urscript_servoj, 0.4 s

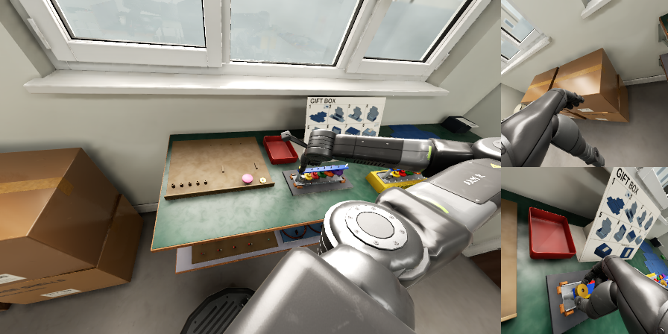R joints 81 117 -91 133 45 -77 103, 252 -555 97, 1 0 -100, 27 -96 0, 11, tips 15 29 124, 15 64 125, 6 45 63, -10 43 56, -22 42 51. L joints 111 66 -84 128 72 -84 63, 450 241 248, 0 0 -100, -100 0 0, 96, tips 15 12 123, 21 -106 124, 4 -106 125, -13 -107 122, -28 -104 102. Torso joints 195. Base. Head -46 41. Camera 121 -61 558, 42 -54 -73, -71 -70 10
servoj([1.4080, 2.0356, -1.5925, 2.3261, 0.7929, -1.3391, 1.7908]) # right
rq_move(226) # right
set_thumb([0.015, 0.029, 0.124]) # right
set_index([0.015, 0.064, 0.125]) # right
set_middle([0.006, 0.045, 0.063]) # right
set_ring([-0.010, 0.043, 0.056]) # right
set_little([-0.022, 0.042, 0.051]) # right
servoj([1.9362, 1.1534, -1.4614, 2.2380, 1.2621, -1.4577, 1.0930]) # left
rq_move(0) # left
set_thumb([0.015, 0.012, 0.123]) # left
set_index([0.021, -0.106, 0.124]) # left
set_middle([0.004, -0.106, 0.125]) # left
set_ring([-0.013, -0.107, 0.122]) # left
set_little([-0.028, -0.104, 0.102]) # left
set_torso([0.195])
set_base([0.000, 0.000, 0.0000])
set_head([-0.7977, 0.7213])

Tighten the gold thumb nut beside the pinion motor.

servoj([1.4565, 1.7302, -1.5348, 2.0984, 1.1426, -1.9180, 2.5554]) # right
rq_move(255) # right
set_thumb([0.016, 0.038, 0.121]) # right
set_index([0.017, 0.054, 0.122]) # right
set_middle([0.006, 0.045, 0.064]) # right
set_ring([-0.011, 0.042, 0.056]) # right
set_little([-0.021, 0.042, 0.050]) # right
set_base([0.000, 0.000, -0.0002])
